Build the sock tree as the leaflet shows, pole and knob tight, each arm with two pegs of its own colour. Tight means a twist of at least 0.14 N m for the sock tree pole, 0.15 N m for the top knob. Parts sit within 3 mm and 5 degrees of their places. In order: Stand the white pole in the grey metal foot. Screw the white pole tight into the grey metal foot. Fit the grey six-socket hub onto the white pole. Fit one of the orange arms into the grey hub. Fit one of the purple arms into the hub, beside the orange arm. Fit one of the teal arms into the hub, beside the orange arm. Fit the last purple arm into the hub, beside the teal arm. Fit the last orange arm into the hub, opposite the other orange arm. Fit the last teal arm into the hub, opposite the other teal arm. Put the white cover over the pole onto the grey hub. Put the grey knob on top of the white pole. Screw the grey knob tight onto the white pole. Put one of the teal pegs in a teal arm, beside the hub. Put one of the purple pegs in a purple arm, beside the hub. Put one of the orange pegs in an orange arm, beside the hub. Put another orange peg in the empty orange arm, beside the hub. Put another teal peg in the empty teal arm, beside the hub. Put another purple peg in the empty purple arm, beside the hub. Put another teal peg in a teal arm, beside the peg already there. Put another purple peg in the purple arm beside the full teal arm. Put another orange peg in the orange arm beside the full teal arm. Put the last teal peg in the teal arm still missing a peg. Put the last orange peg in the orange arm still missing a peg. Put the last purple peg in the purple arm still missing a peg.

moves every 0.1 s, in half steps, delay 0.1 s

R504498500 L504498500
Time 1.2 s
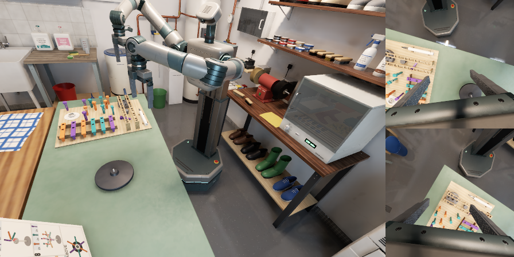C537 R393605546500600500574500433128e408516628 L447615444500600500574500433128e528560422

R504494500 L504494500
R504482500e498484494 L504482500e496488502
R502466500e498468494 L502466500e496470500
R502446502e498452494 L502448502e496454502
R504432502e500442494 L504434502e496442502
R504430502e500440494 L504432502e496440502
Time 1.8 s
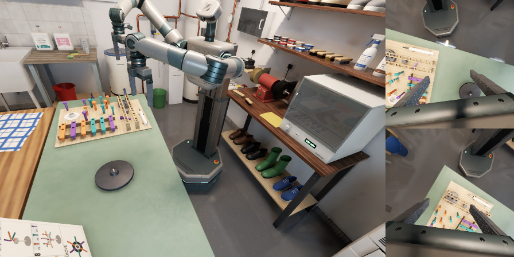C537 R393600546500600500574500433128e408510628 L447610444500600500574500433128e528554422

R504434500e498440492 L504434500e496442502
R504438500e498442492 L504440500e496444502
R504442500e498444492 L502444500e496446500
R504444500e498444494 L502444500e496448500
R504442500e498444494 L504442500e496446500
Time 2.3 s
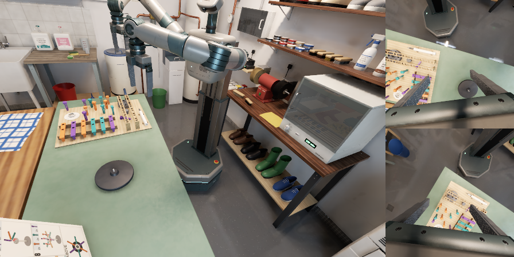C537 R393587546500600500574500433128e408498628 L447597444500600500574500433128e528542422

R504442502e496444494 L504442500e498448500
R504446502e496444492 L504446500e498448500
R504458500e494450492 L504458500e498456498
hold
hold
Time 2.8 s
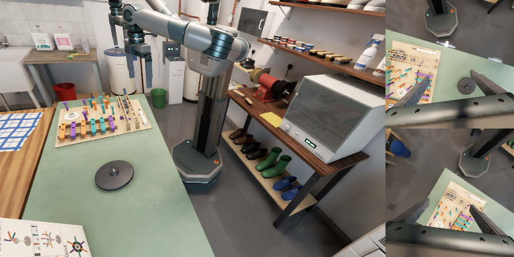C537 R393577546500600500574500433128e408488628 L447587444500600500574500433128e528532422

R502496500
hold
hold
hold
hold
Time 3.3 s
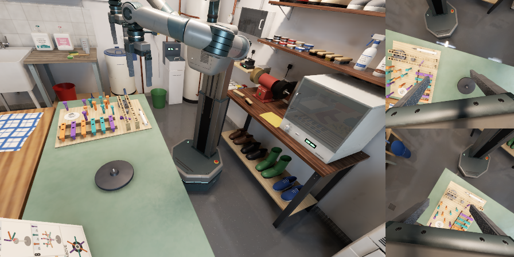C537 R393576546500600500574500433128e408488628 L447587444500600500574500433128e528531422

B502502502
B508506507
B517513515
B526520523
B534527531
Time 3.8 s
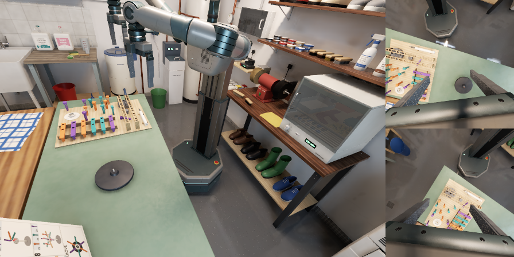C537 R393576534500600499577499436128e405487614 L451586434500600499577499436128e533531413

B541532537
B546537542
B549540545
B551541547
B551541547
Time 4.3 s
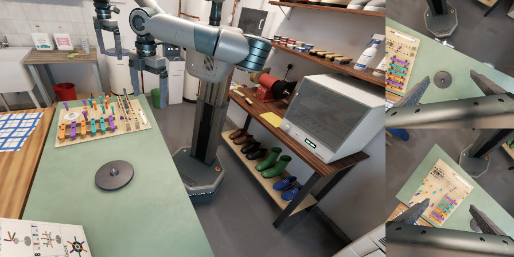C537 R400576480500600500586500448128e399488563 L472587390500600500585500448128e556531384

B550540545
B546537542
B542533539
B535528533
B528522526
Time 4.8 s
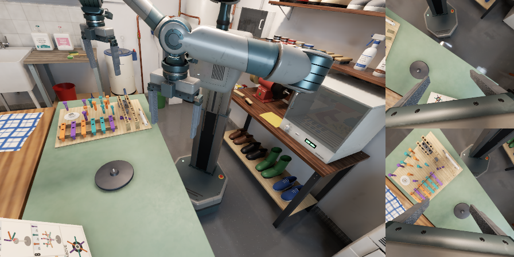C537 R414576430500600501592500461128e400488514 L498587351500600500592500461128e582531358

B519515518
B511508510
hold
hold
hold
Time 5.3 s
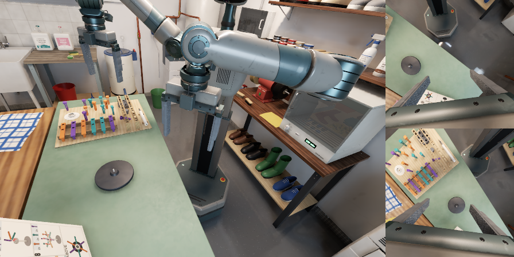C537 R418576420500600500593500464128e402488502 L505586344500600500593500464128e589531353

hold
hold
hold
hold
hold
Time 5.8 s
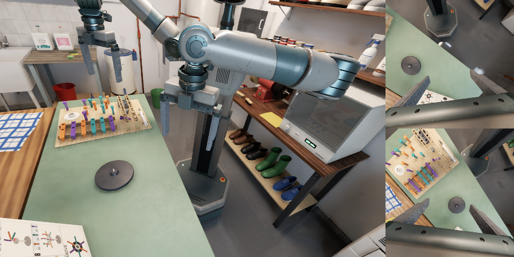C537 R418576419500600500593500464128e402488501 L505587344500600500593500464128e589531353

hold
hold
hold
hold
R504500504498498500460 L508498502
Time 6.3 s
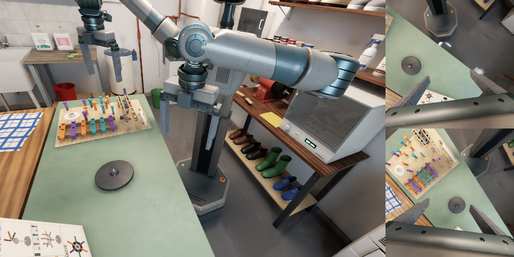C537 R418576420500600500593500464128e402488502 L505587344500600500593500464128e589531353

R505516518490490504460 L532498505500492500500
R499536532482480507460 L562496510500484500500
R469562531476472507460 L607496517500478500500
R435582524472470507460 L639496520500476500500
R409592521472470507484 L655498522500476500500
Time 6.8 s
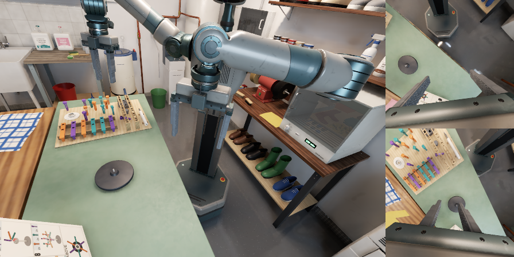C537 R412587424498599486598499479038e395498513 L521586346500600500597500475128e602531353

R399594527474472507500 L653500520500478500500
R411580533478478505500e451682597 L629500518502482500500e621504521
R439558534484484504500e466666575 L594498515502486500500
R465538529490490502500 L562496510
R479524525494494502500e491588534 L542498507502494498500
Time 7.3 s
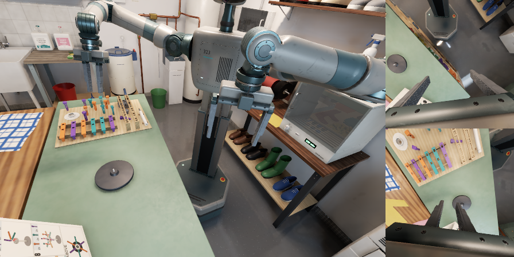C537 R397600430499596473600499492038e386533532 L542586349499600500599501486128e626532356

R483520523496494502500e503536528 L536500503502496498500
R485518522496494502500e513490530 L534500503500496498500
R485518526496494502500 L536500505500496500500
R485516528496494502500 L536498507500496500500
R485516528496496502500e521450525 L534496507500496500500
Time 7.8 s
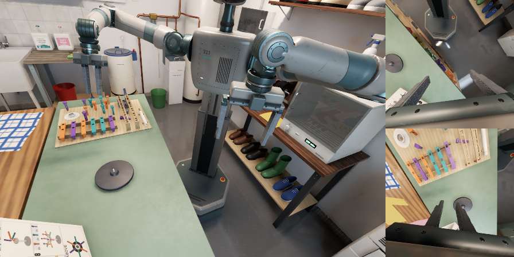C537 R394604433499596470600500496038e388532538 L548586349500600500599500488128e632533358

R483516527494496502500e523448521 L534498507500494500500
R483518525494496500500e521452517 L532498505
R483522531494494500500e525448521 L540500505500494500500
R480534557490488500500e543420531 L562498508500492500500
R475550589486484500500e557420550 L588498513500488500500
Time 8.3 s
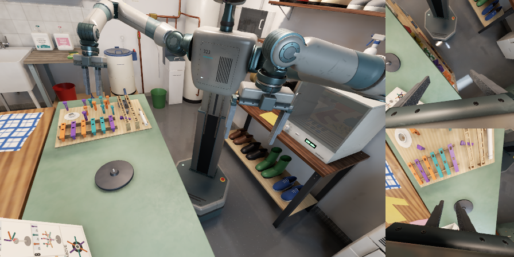C537 R390609439501594467600500500038e394521544 L555586350500600500600500492128e638533360

R473560615482482501500e562442570 L609498517500486500500
R486566632480480501500 L619498519500484500500
R500570640480480499500 L621496519500482500500
R516576646480478499500 L623498516500482500500
R538580645480478497500 L627498516502482500500
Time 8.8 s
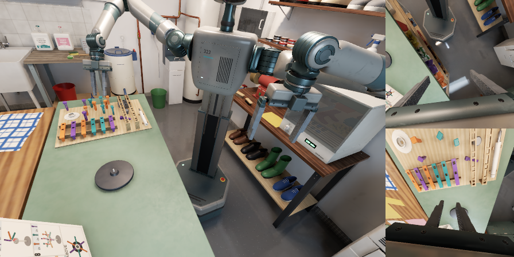C537 R387622464507589454599500514038e407515562 L577586353499600500600501503128e659537371

R560582644480476497500 L631498516502482498500
R588588642478474495500 L643498520502480498500
R618596637476472495500 L657498521500478498500
R648604620474470491500e603612607 L669498523500476500500
R669606595474468489500e595610587 L675498525500474498500
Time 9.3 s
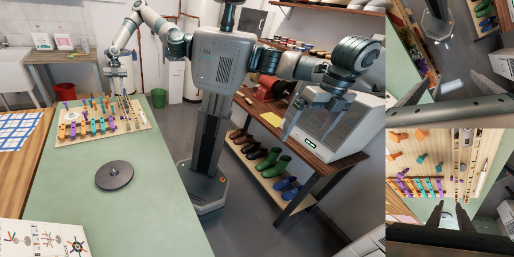C537 R408643494520578441594500533038e426533587 L610586357499600500598501519128e681544390

R660598561478470489500 L675498525500474498500
R631584530484476492500 L673498523500474498500
R586562510490484494500 L655498520500474498500
R546536503 L627498516500474498500
R518516501 L586500512500478498500
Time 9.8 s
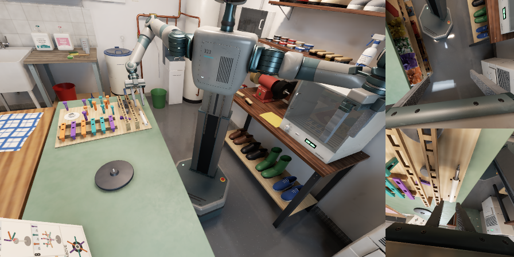C537 R429656499531571436590501545038e437550596 L639585361499600500594501535128e696551414

hold
R500502500 L518500501
L504498500
hold
hold
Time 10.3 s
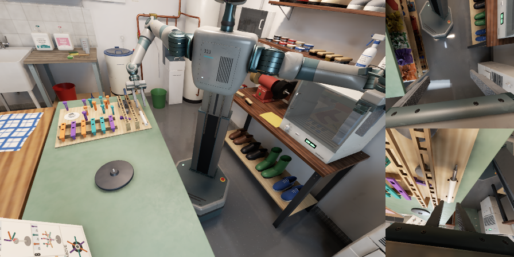C537 R429657499532571437589500545038e436550595 L645586362500600500591500541128e698552418

hold
hold
hold
R500500502
L498498500
hold
hold
L500498502
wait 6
R500520498
R502544494
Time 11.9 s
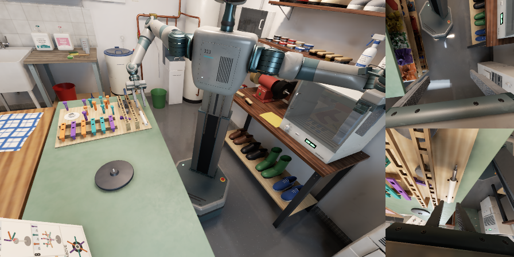C537 R429657499532571437589500545038e436551595 L645585362500600500591500540128e698552418

R502564494
R502570496
R500568500e484552488
R500562502e488546490
R500542502e488530490
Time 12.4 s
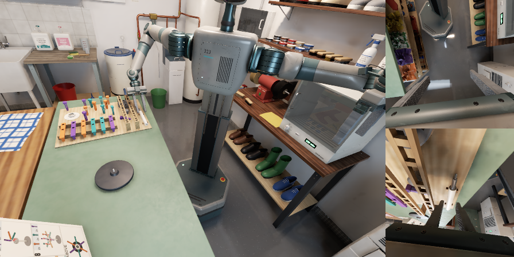C537 R430669498532570437589500545038e433562593 L645585362500600500591500540128e698552418

R500524502e492514494
R500508500e494504496
R500502500500500500475e496498498
Re498496500
hold
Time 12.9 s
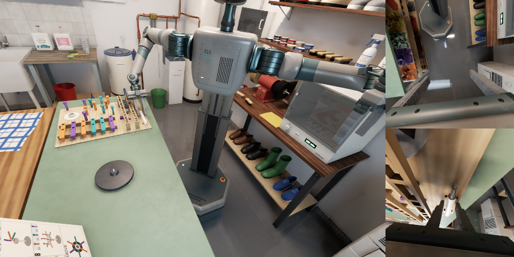C537 R430674498532571437589500545021e432563593 L645585362500600500591500540128e698552418

hold
hold
hold
R500470502
R500438502
R500400500502496502500
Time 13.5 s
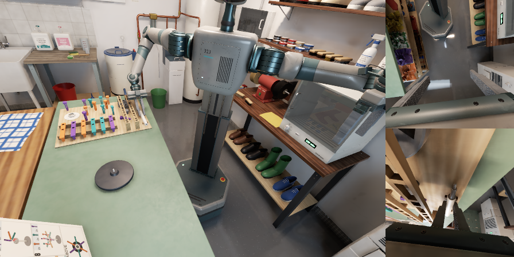C537 R430672498532571437589500545021e432560593 L645585362500600500591500540128e698552418

R500382492506490504500
R485398464516472512500e441396460
R468426433527456517500e375408402
R449452395533440525500e332440355
R436464370535436531500e327474331
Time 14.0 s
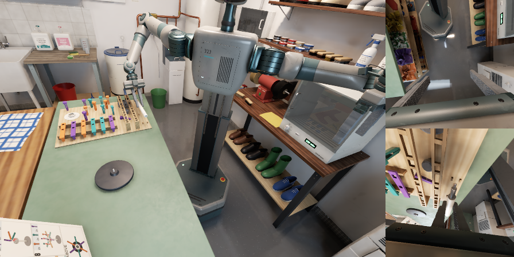C537 R425652491536581454578500562021e417540582 L645585362500600500591500541128e698552418

R440466348533432537500e343522328
R451464333531432541500e357562318
R469460327525432545500
R483458326521434549500
R497458328516434552500
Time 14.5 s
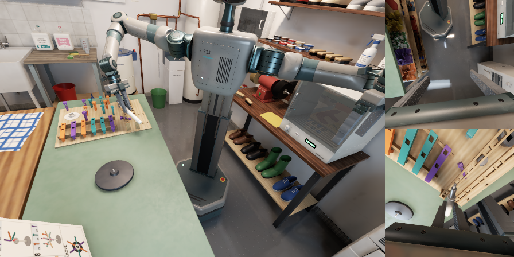C537 R417646462528595487544499590021e388551545 L644585362500600500591500540128e698553418

R509456330512432552500e433588260
R517456335508430554500
R521458341504430554500
R524462349498430556500
R524468353492430554500
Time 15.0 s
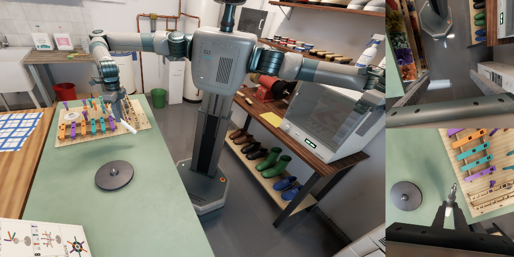C537 R419639429495600500498500600021e379566498 L645585362500600500591500540128e698553418

R522474357488428554500
R518480359484428553500
R514484360477428551500e529508385
R512488362473428547500e526508415
R514490366467428543500
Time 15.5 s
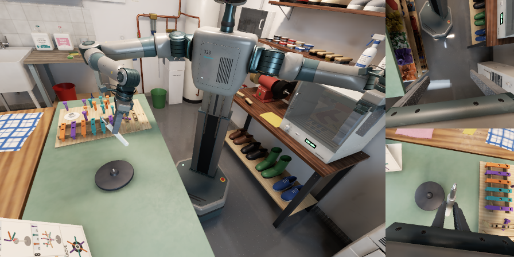C537 R423634399464591479451500587021e385570469 L645585362500600500591500540128e698553419

R514492374465428541500e511524476
R515502400467436533500e506530500
R512516434473450525500e502536516
R507520466480468515500e499528522
hold
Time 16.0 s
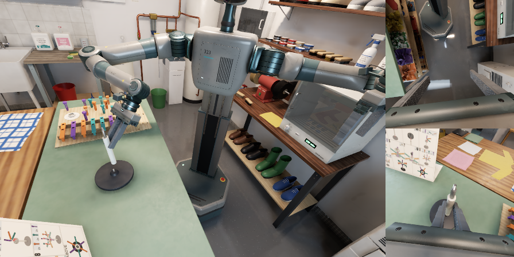C537 R426635376460572443418500557021e387575466 L645585362500600500591500540128e698553419

hold
hold
R500500504
R500500504
hold
hold
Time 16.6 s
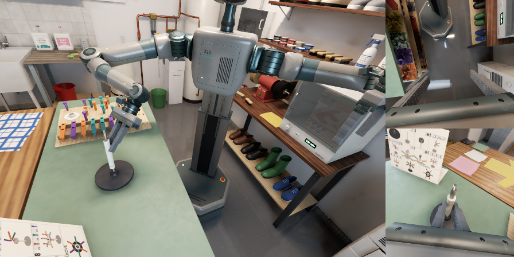C537 R426636376461571441416500555021e386576468 L645585362500600500591500540128e698552419

R498500504
hold
hold
R498498504
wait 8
R498510502502500500500
R498522502504500498500
R498528502
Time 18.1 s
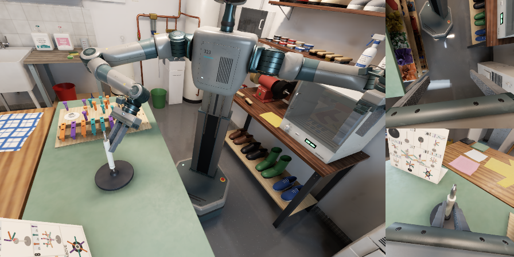C537 R426638376461571442416500555021e386576468 L645585362500600500591500540128e698552419

R500526502
hold
hold
hold
hold
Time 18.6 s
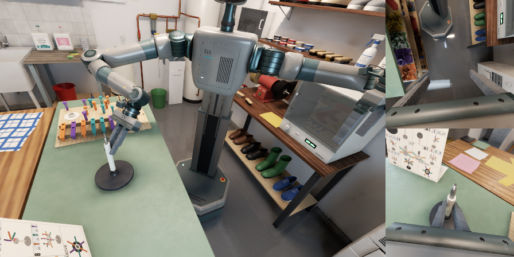C537 R426640376461571442416499555021e387578468 L645585362500600500591500540128e698552419

hold
R498496504
R498488504
R500478504
R500470502
R500476504
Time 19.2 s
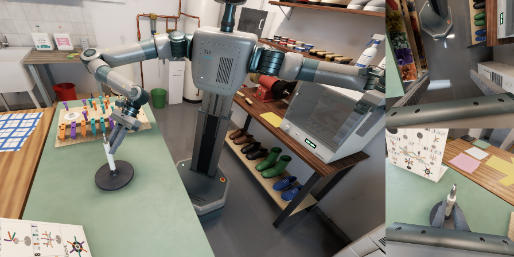C537 R426638376462572442416500555021e386576468 L645585362500600500591500540128e698552419

hold
hold
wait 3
R500496502
hold
hold
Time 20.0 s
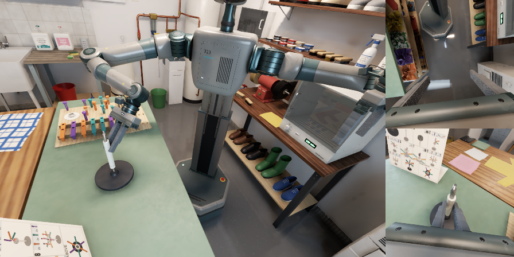C537 R426636376462572442416500555021e386575468 L645585362500600500591500540128e698552419

hold
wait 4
R498512502500500498500
R498524502
R498530502
R500526502
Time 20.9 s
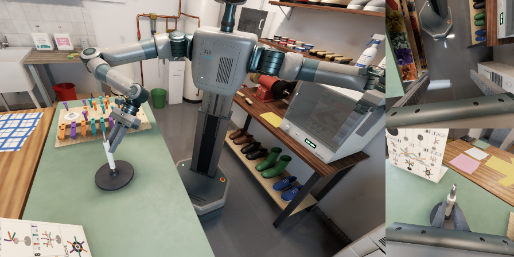C537 R426639376462573442416500555021e386577468 L645585362500600500591500540128e698552419

R500516502
hold
hold
hold
hold
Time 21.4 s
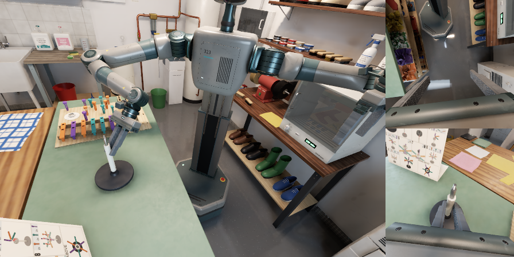C537 R426642376463573442416500555021e387578468 L645585362500600500591500540128e698552419

R498506502
R498512502
hold
R500506504
hold
hold
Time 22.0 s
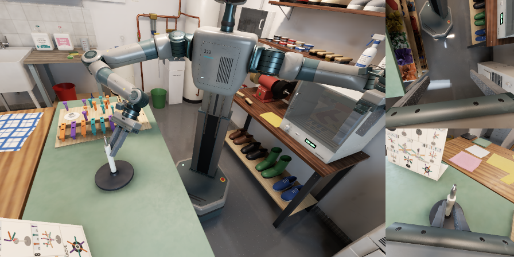C537 R426643376462573442416500555021e387579468 L645585362500600500591500540128e698552419

R498504500500500500521
hold
hold
hold
R500496504504496498500
